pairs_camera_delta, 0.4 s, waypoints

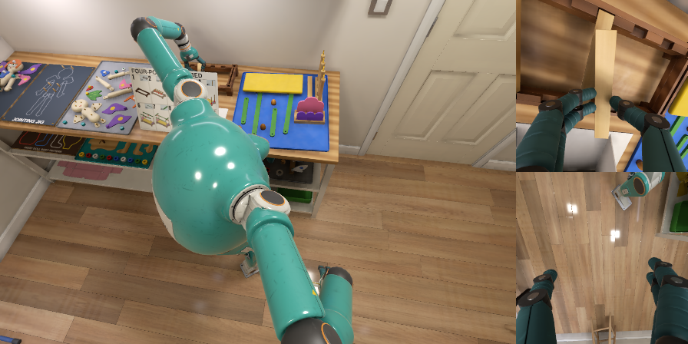R 215 394 870, 6 50 87, 15 -86 48, 126, tips 0 -75 146, 12 74 147, -12 74 147. L -317 -531 1405, 23 48 84, 97 -19 -16, 18, tips 0 19 145, 12 -16 146, -12 -15 146. Base. Camera 1024, -5 -51 -86

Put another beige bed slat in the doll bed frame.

R: position x=+0 y=+0 z=+0 index index_x=+0 index_y=+0 index_z=+0 middle middle_x=+0 middle_y=+0 middle_z=+0 | L: position x=-66 y=-23 z=+30 rotation rx=+3.8 ry=+7.1 rz=+9.5 grip=-15 thumb thumb_x=+0 thumb_y=-25 thumb_z=-12 index index_x=+0 index_y=+19 index_z=-8 middle middle_x=+0 middle_y=+20 middle_z=-9 | base forward=+0 left=+0 turn_left=+0.0
